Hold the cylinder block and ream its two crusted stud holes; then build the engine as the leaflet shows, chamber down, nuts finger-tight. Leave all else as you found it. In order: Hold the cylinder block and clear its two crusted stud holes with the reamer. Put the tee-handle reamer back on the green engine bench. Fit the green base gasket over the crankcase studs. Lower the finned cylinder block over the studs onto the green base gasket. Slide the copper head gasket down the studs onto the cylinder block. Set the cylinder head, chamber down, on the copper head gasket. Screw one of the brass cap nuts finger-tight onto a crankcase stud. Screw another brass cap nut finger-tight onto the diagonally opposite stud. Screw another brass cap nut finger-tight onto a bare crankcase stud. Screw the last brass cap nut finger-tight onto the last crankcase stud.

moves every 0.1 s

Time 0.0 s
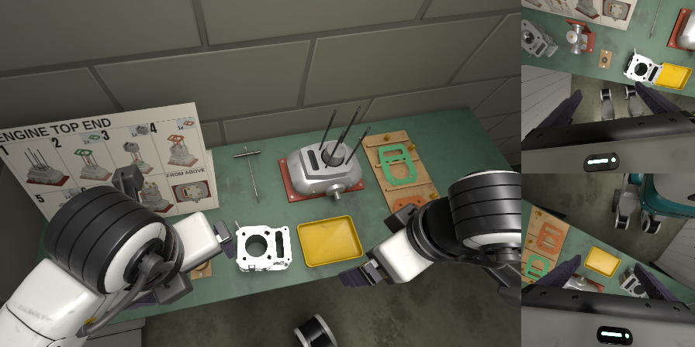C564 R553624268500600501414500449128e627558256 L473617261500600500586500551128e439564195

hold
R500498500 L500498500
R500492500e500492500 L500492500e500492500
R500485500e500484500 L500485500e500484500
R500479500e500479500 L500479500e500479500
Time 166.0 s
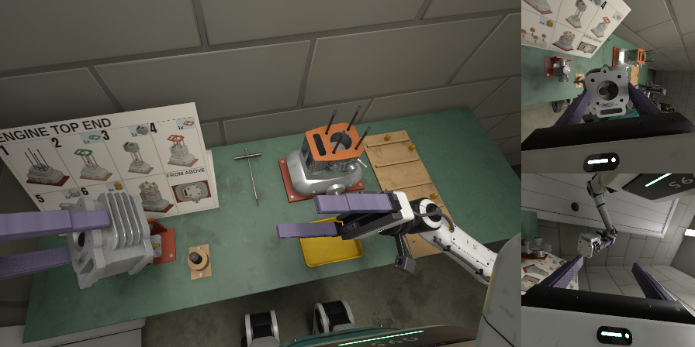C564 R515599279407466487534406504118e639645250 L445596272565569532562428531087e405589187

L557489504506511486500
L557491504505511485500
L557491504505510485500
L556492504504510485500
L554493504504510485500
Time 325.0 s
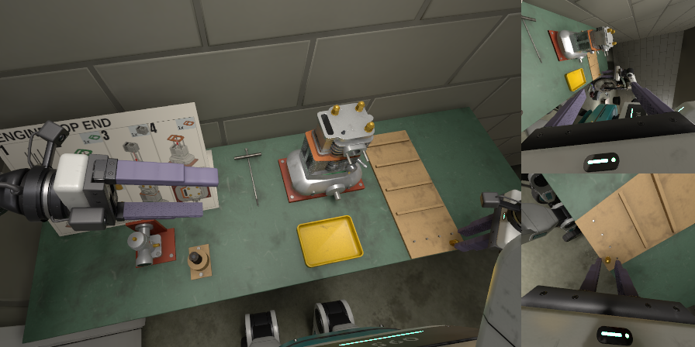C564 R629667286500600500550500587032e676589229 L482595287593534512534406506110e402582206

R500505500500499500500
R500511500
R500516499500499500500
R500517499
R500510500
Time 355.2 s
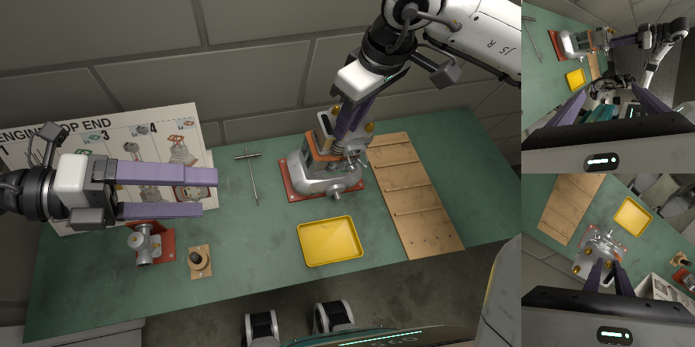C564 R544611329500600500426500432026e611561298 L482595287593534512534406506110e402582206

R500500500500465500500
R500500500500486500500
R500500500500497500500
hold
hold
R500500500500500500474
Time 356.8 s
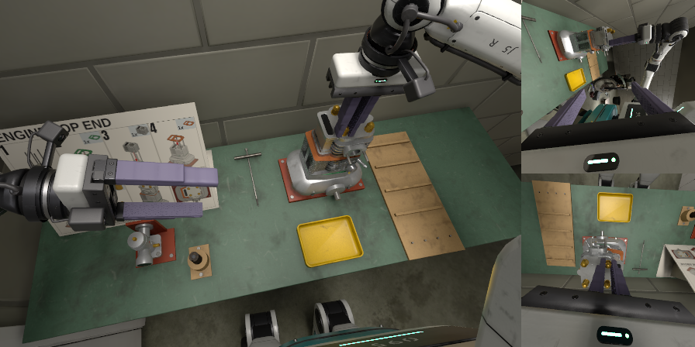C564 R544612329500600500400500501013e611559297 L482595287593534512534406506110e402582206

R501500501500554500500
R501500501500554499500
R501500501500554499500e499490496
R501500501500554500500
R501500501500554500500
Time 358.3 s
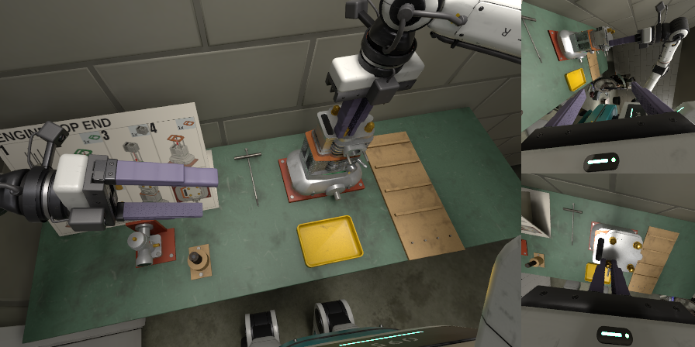C564 R544612329500600500599500513013e610546292 L482595287593534512534406506110e402582206

R501500501500554500500
R501500501500553500500e496488493
R501500501500553499500
R501500501500554499500
R501500501500554499500
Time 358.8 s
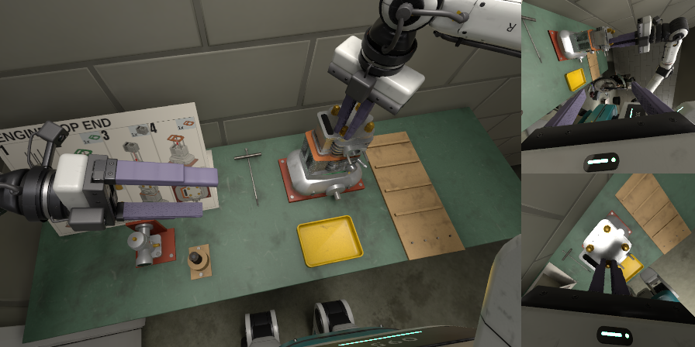C564 R544612329500600500564500424013e608541288 L482595287593534512534406506110e402583206

R501500501500553499500
R501500501500553499500
R501500501500553499500
R501500501500552499500e491487491
R501500501500535499500
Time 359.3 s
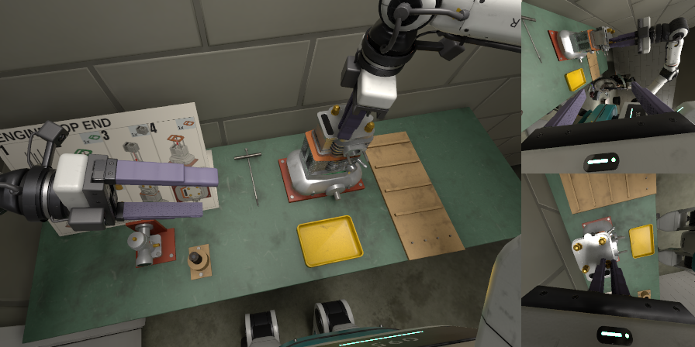C564 R544612329500600500475500403013e604535284 L482594287593534512534406506110e402582206

R501500501500514500500
hold
hold
R500500500500500500500
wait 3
R500500500500499500513
hold
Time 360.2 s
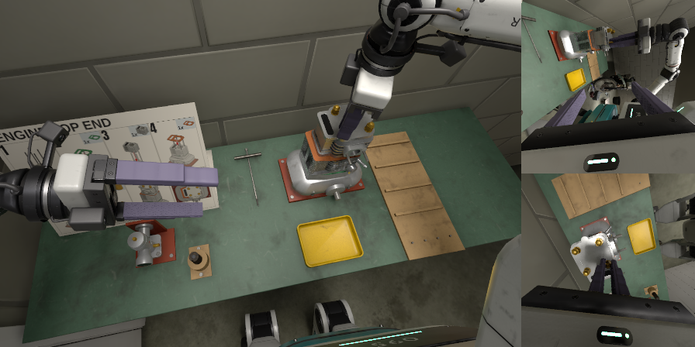C564 R544612329500600500469500405013e604534284 L482595287593534512534406506110e402582206

R500500500500500500500
hold
hold
hold
R500500500500495500500
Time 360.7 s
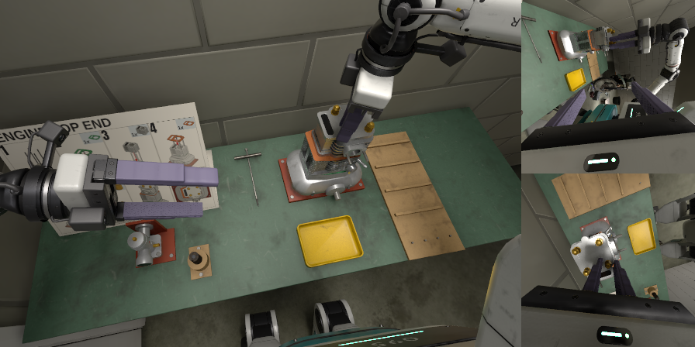C564 R544612329500600500469500405026e604534284 L482595287593534512534406506110e402582206

R501500500500475500500
R501500501500455500500
R500500501500447500500
R500500500500446500500
R500500500500445500500
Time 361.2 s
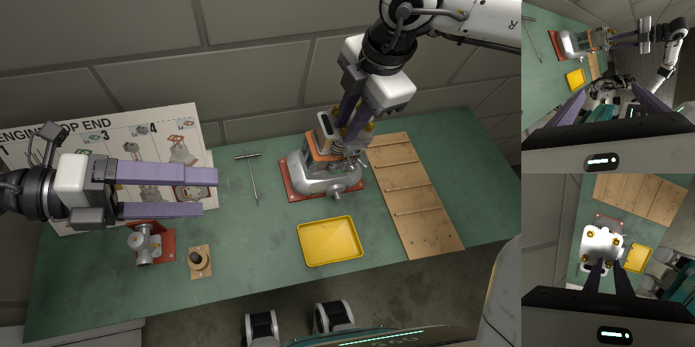C564 R544612329500600500543500410026e607539287 L482595287593534512534406506110e402582206

R500500500500445500500
R500501500500445500500
R500501500500445500500e503508505
R500500500500445500500
R500499500500446500500
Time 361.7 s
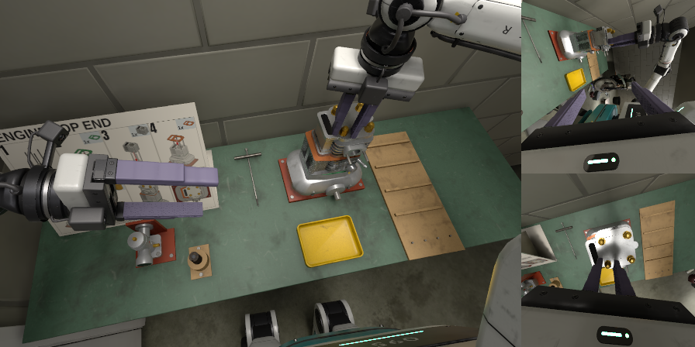C564 R544612329500600500600500491026e609545291 L482594287593534512534406506110e402582206

R500500500500446500500
R500500501500445501500
R500501500500445501500
R500500500500445500500e501507503
R500500500500445500500
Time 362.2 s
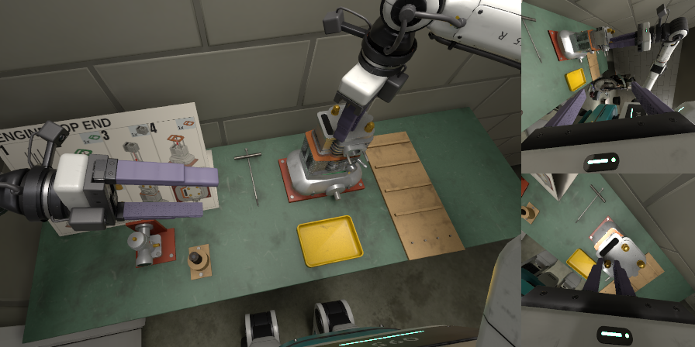C564 R545612329500600500559500581026e611550294 L482595287593534512534406506110e402582206

R500500500500445500500
R500501500500446500500
R500500500500446500500
R500500500500445500500e500507503
R500500500500445500500
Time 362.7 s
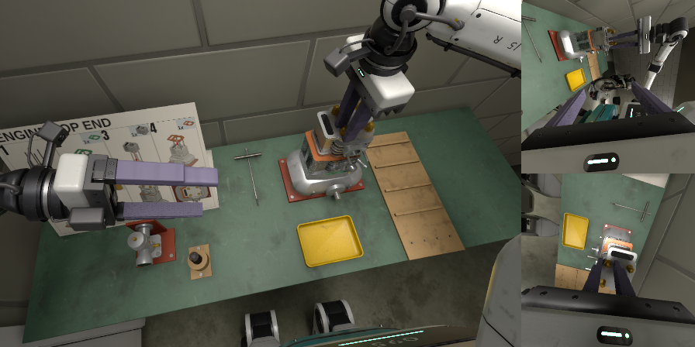C564 R545612329500600501462499592026e611555295 L482595287593534512534406506110e402582206

R500500500500445500500
R500500500499445500500
R500500500499445500500e499505502
R500500500500451500500
R499500499500471500500
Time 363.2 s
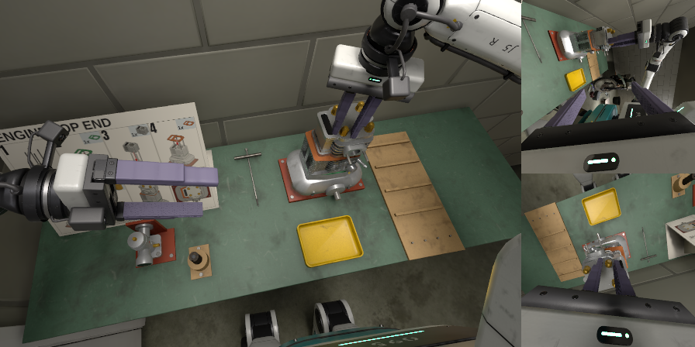C564 R545612329500600500402500518026e611558297 L482594287593534512534406506110e402582206

R500501499500490500500
R500500500
hold
R500500500500500500474
hold
hold
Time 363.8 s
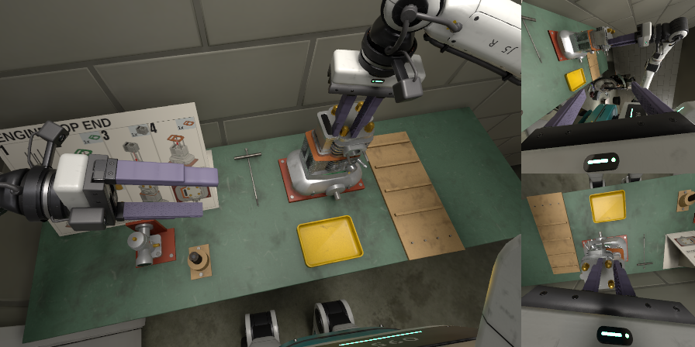C564 R545612329500600500400500508026e611559297 L482595287593534512534406506110e402582206

hold
hold
hold
R501500501500506500500
R501500501500525500500
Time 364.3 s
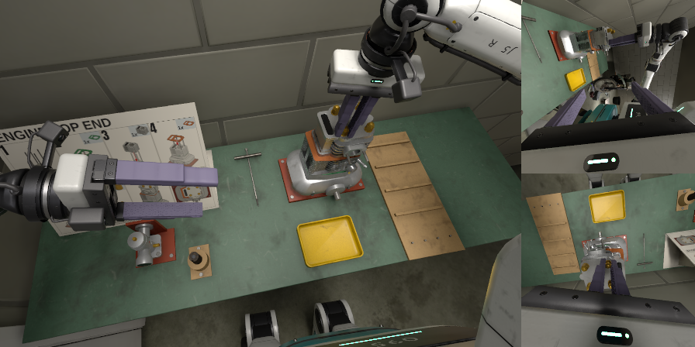C564 R544612329500600500401500512013e611559297 L482595287593534512534406506110e402582206

R501500501500545500500
R501500501500554500500
R501500501500555499500e500490496
R501500501500555499500
R501500501500556499500
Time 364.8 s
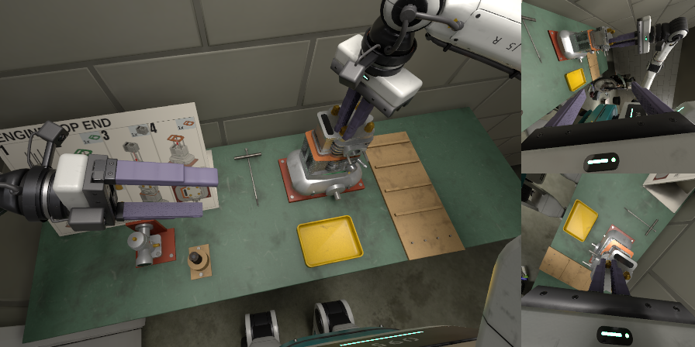C564 R544612329500600500450500587013e611555296 L482594287593534512534406506110e402582206

R501500501500556499500
R501500501500555499500
R501500501500555499500e498489495
R501500501500556499500
R501500501500556499500
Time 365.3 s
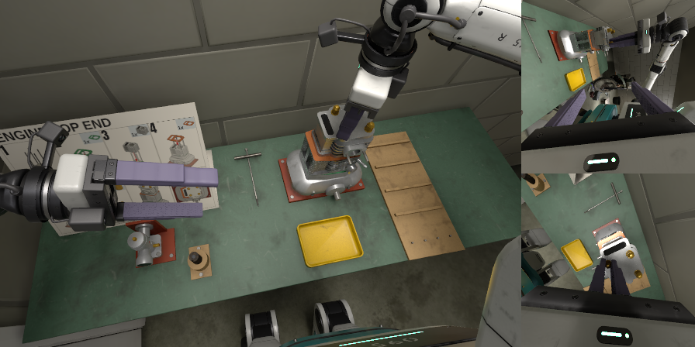C564 R544612329500600500549500587013e611551294 L482595287593534512534406506110e402582206

R501500501500556499500
R501500501500555499500
R501500501500555499500
R501500501500556499500e496488494
R501500501500556499500
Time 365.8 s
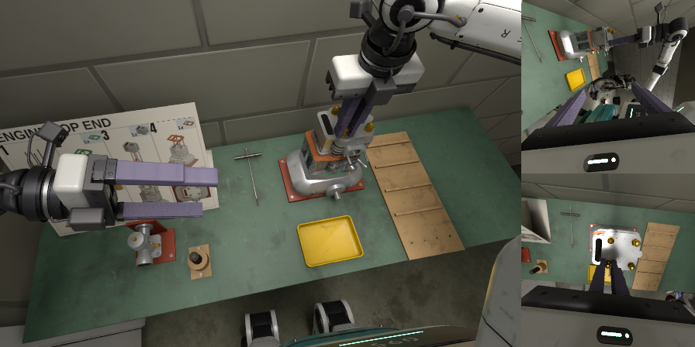C564 R544612329500600500600500503013e610546291 L482594287593534512534406506110e402582206

R501500501500556499500
R501500501500556500500
R501500501500556500500e495487492
R501500501500556499500
R501500501500557499500
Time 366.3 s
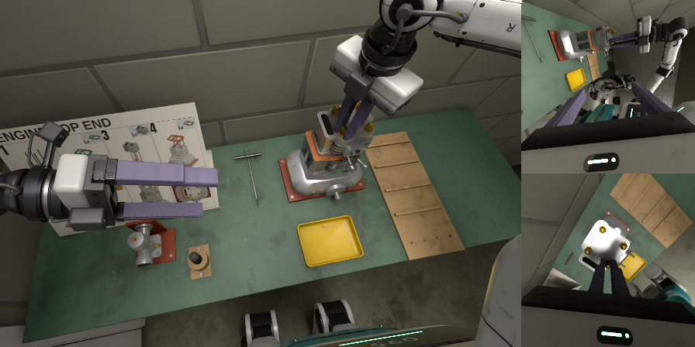C564 R544612329500600500556500417014e607540288 L482595287593534512534406506110e402582206

R499500500500481500500
hold
hold
R500500500
hold
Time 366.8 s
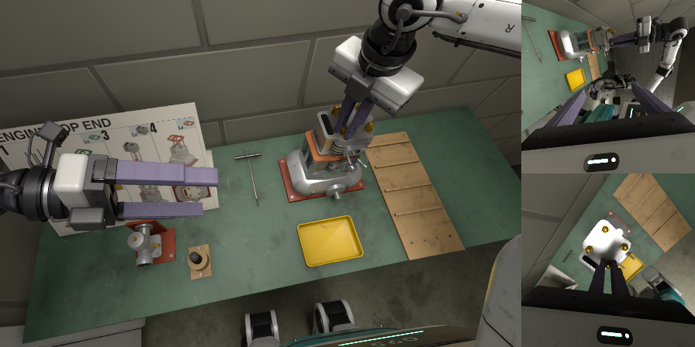C564 R544612329500600500569500428013e608541289 L482595287593534512534406506110e402582206

R500500500500504500500
R500500500500509500500
R500500500500511500500
R500500500500508500500
hold
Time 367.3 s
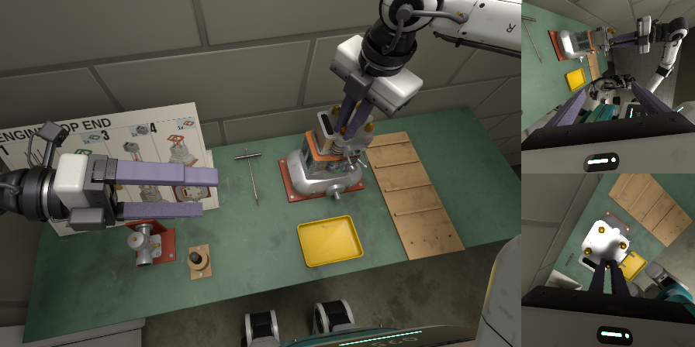C564 R544612329500600500562500421013e608541288 L482595287593534512534406506110e402582206

hold
R500500500500502500527
hold
hold
hold
hold
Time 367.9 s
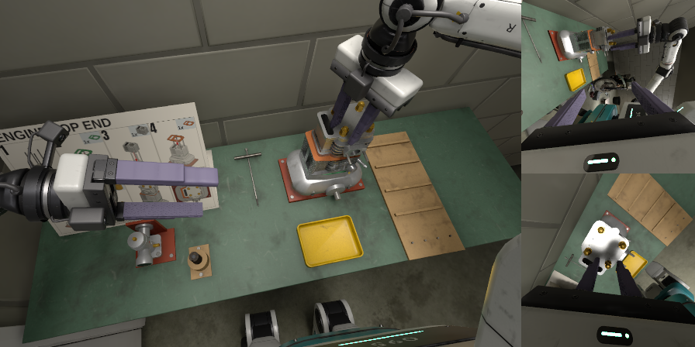C564 R544612329500600500560500420040e608541288 L482595287593534512534406506110e402582206

hold
R500495500
R500485500
R503476494
R511470481
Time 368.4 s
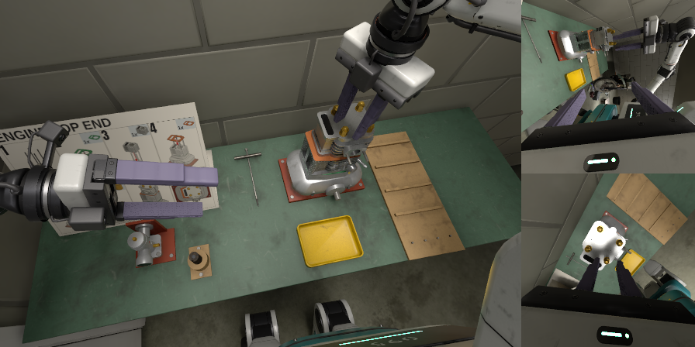C564 R545605327500600500560500420040e608539287 L482595287593534512534406506110e402582206

R520472468
R525477460e534483477
R527483457e536486475
R528487456499500500500e536491475
R526489459e533495478
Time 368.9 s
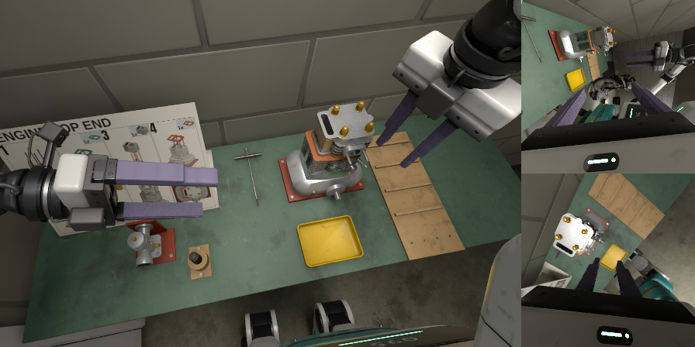C564 R559594305499600501560501420040e626531274 L482595287593534512534406506110e402583206

R522491465e526497482
R515495476
R507498488
hold
hold
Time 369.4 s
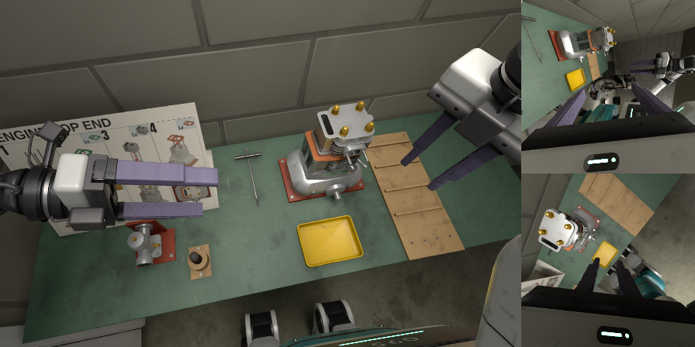C564 R564592296499600500560501420040e634530268 L482595287593534512534406506110e402582206

hold
hold
hold
hold
hold
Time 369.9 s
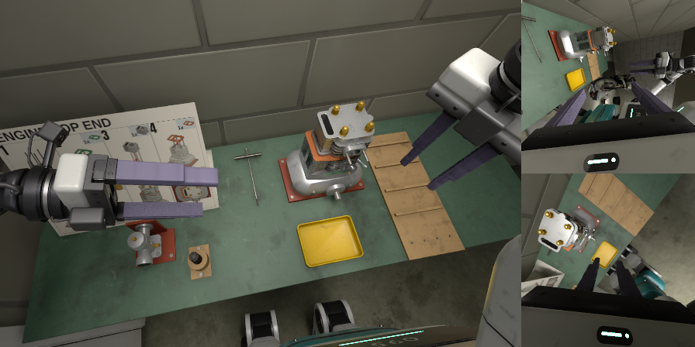C564 R564592296499600500560500420040e634530268 L482595287593534512534406506110e402582206

hold
hold
hold
hold
hold
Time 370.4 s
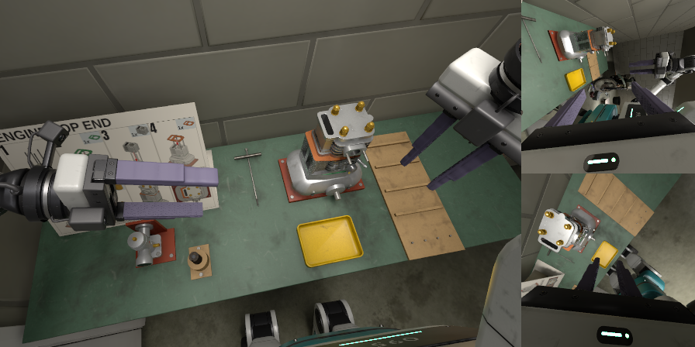C564 R564592296499600500560500420040e634530268 L482595287593534512534406506110e402582206

done
